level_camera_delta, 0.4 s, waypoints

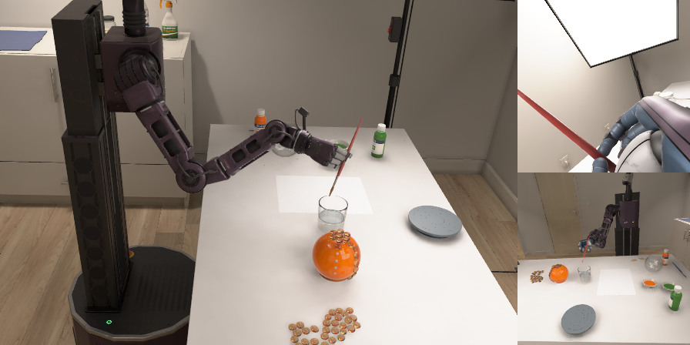R 268 676 1290, 88 42 21, 33 -24 -91, 0, tips 15 29 90, 16 44 91, 5 37 54, -8 36 48, -18 34 44. Camera 1658, 2 50 87, 100 -4 0

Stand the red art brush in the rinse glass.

R500554500t500504498i501497498m500500500r500500500l500500500
